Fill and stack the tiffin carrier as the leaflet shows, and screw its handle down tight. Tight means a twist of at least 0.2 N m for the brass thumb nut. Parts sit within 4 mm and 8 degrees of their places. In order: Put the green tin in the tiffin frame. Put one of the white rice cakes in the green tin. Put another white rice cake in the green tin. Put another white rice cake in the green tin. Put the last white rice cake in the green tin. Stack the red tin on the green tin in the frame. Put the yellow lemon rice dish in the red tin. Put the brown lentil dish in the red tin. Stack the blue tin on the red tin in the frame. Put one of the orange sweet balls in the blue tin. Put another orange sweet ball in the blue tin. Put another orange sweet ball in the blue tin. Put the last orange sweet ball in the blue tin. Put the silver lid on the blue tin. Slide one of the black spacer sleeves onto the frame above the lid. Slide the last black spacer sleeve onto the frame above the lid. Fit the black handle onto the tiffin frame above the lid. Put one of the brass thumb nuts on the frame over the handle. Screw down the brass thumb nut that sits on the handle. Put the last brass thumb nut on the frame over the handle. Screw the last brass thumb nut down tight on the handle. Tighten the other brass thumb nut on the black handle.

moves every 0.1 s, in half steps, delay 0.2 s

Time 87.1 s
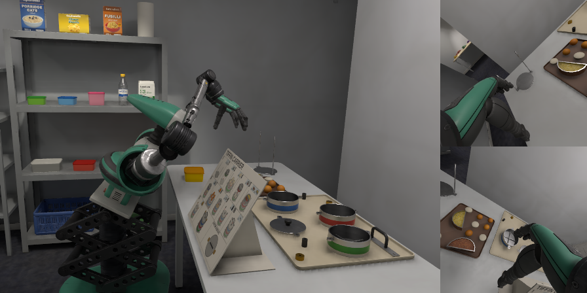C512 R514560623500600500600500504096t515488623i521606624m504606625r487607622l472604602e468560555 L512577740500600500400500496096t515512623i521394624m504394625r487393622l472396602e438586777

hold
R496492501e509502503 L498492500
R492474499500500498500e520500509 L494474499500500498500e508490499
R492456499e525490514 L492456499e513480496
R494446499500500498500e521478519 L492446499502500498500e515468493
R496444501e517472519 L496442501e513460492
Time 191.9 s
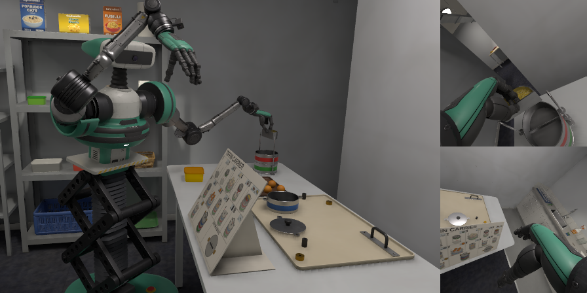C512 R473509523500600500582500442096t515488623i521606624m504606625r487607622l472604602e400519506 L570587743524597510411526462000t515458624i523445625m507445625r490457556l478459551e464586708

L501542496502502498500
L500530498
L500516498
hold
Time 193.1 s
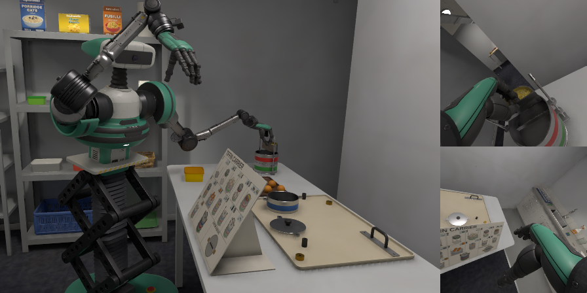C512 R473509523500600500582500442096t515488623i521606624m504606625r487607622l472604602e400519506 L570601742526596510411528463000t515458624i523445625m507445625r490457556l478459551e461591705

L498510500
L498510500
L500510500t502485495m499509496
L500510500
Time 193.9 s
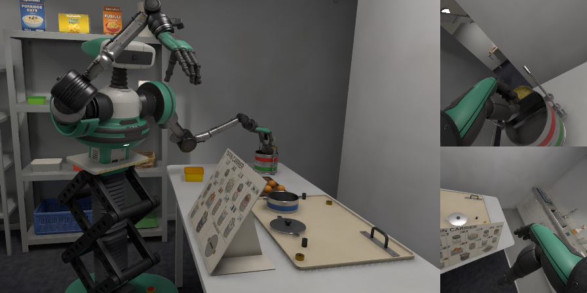C512 R473509523500600500582500442096t515488623i521606624m504606625r487607622l472604602e400519506 L570606743526596510411528463000t515459625i523445625m506445625r490457556l478459551e460592704

L502508500
L502508500
L500508500
L500510500
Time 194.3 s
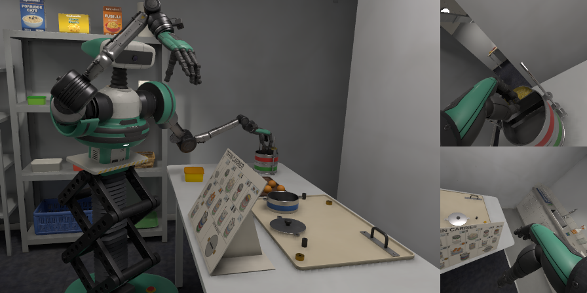C512 R473509523500600500582500442096t515488623i521606624m504606625r487607622l472604602e400519506 L571608743526596510411528463000t515459625i523445625m506445625r490457556l478459551e460592704

L500510500
L500508500
L500508500
L498508500
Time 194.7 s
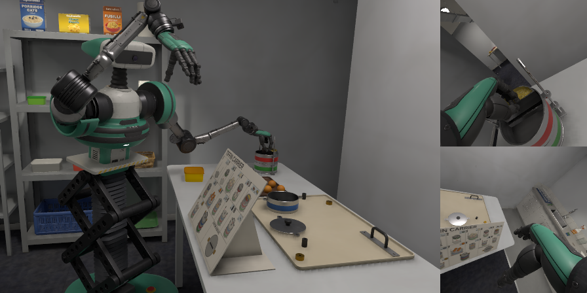C512 R473509523500600500582500442096t515488623i521606624m504606625r487607622l472604602e400519506 L571610743526596510411528463000t515459625i523445625m506445625r490457556l478459551e460593703

L498508500
L498508500
L498508498
L498508498
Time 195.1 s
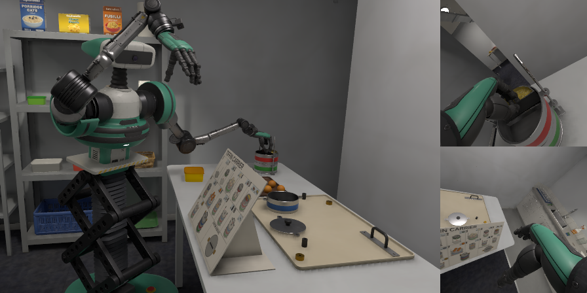C512 R473509523500600500582500442096t515488623i521606624m504606625r487607622l472604602e400519506 L571613743526596510411528463000t515459625i523445625m506445625r490457556l478459551e459594703

L498508498
L498510500t501488496i499506498m499507497
Lt500496499i500502499m500502499
L498498500t500501500i500499500m500499500
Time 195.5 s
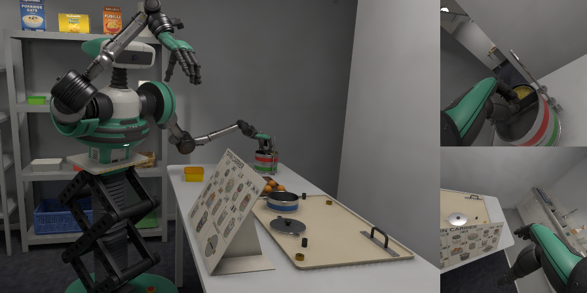C512 R473509523500600500582500442096t515488623i521606624m504606625r487607622l472604602e400519506 L570614742526596510411528463000t515459625i523445625m506445625r490457556l478459551e459594703

Lt500501500i500499500m500499500
Lt500502500i500498500m500498500
Lt500502500i500498500m500498500
Lt500506500i500495500m500495500r500501501l500501501
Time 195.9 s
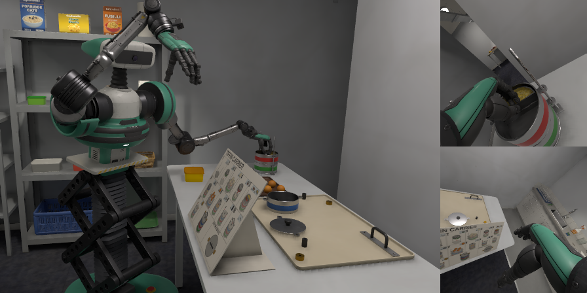C512 R473509523500600500582500442096t515488623i521606624m504606625r487607622l472604602e400519506 L570615742526596510411528463003t515461625i524443625m506444626r490457556l478459551e459594702

Li500497500m500497500r500501502l501502503
Lt500503499i500499500r500502506l501502505
L500496500r500501504
L500476500r500502504
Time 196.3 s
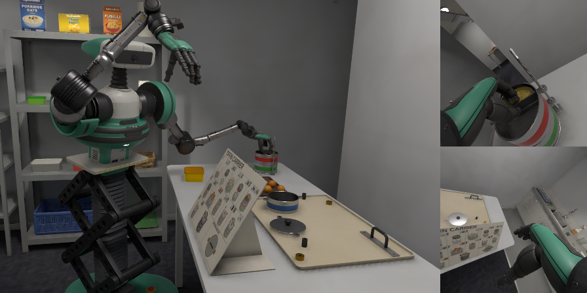C512 R473509523500600500582500442096t515488623i521606624m504606625r487607622l472604602e400519506 L570615742526596510411528463012t515466625i524439625m506440626r490459559l479461554e459594702

L500452500r500502503l500500502
L500434500r500501503
L500430498l500500502e512476520
L500436498r500499502
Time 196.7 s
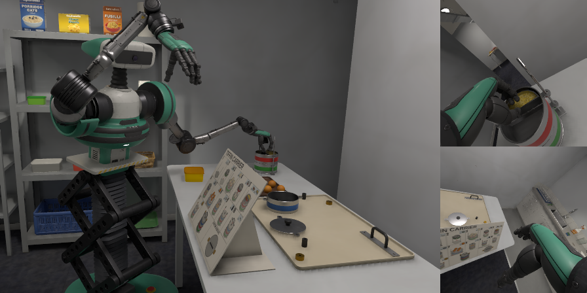C512 R473509523500600500582500442096t515488623i521606624m504606625r487607622l472604602e400519506 L570608743526596511411528463012t515466624i524440625m506440626r490461563l479461557e459593703

L500444500l500500502
L500456502
L500468500r500500501
L500484500
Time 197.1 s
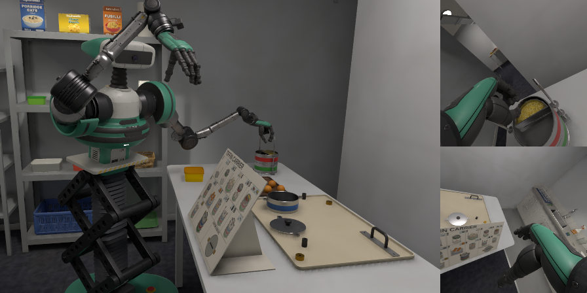C512 R473509523500600500582500442096t515488623i521606624m504606625r487607622l472604602e400519506 L570595742526596510411528463012t515466624i524440625m506440626r490460565l478461559e462589707

L500494500
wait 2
L500500498
L504498489500504502500
L513494471500510502500
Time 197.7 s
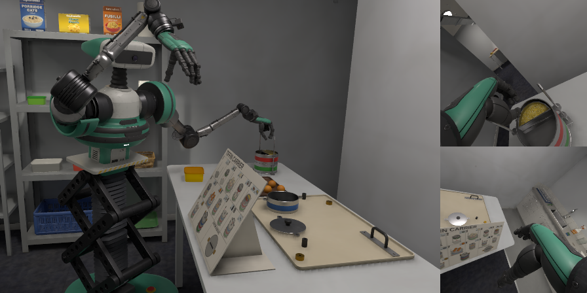C512 R473509523500600500582500442096t515488623i521606624m504606625r487607622l472604602e400519506 L570592743526596510411528463012t515466624i524440625m506440626r490460566l478461560e463587708

L522486450500516500500
L529480428500522500500e521496490
L533474409500530502500e529492489
L534468391503538504500e533486490
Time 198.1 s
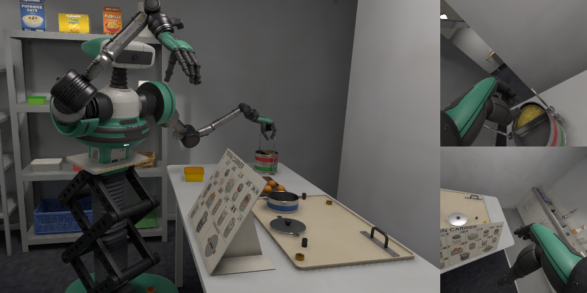C512 R473509523500600500582500442096t515488623i521606624m504606625r487607622l472604602e400519506 L573591736526596509409528469012t515466624i524440625m506440626r490460566l478461560e464587707

L531462373505544503500e535482490
L527456360507550503500e536478488
L517454349509554503500e540474487
L506450343511560502500e540470487
